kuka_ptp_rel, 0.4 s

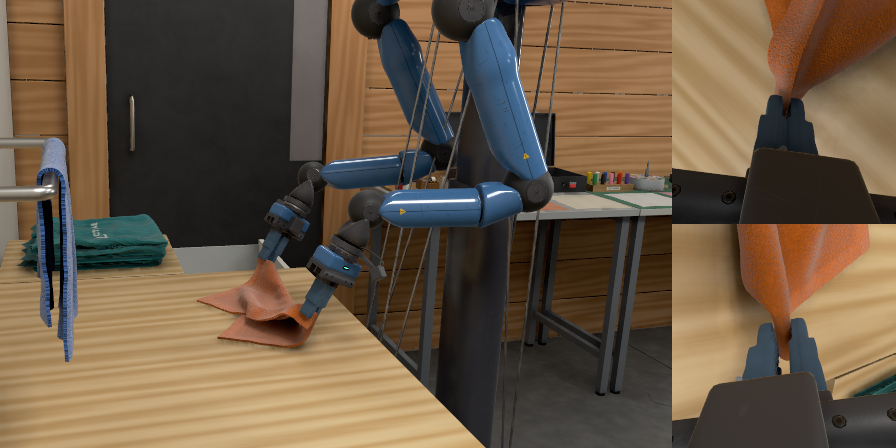R joints 13 -35 119 20 -55 -128, 328 -209 874, 53 17 -83, 79 26 56, 13. L joints -11 -32 120 -5 -60 -53, 340 184 878, 47 -1 -88, -80 -43 -42, 4. Torso joints 787. Base. Camera 765 1516 1384, -32 -92 -23, -95 32 4

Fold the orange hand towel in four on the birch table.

R: PTP_REL {A1 0.02, A2 0.00, A3 0.05, A4 -0.02, A5 -0.07, A6 0.01}
R: GRIP(44.3)
L: PTP_REL {A1 -0.07, A2 0.01, A3 -0.08, A4 -0.04, A5 0.06, A6 0.09}
L: GRIP(0.0)
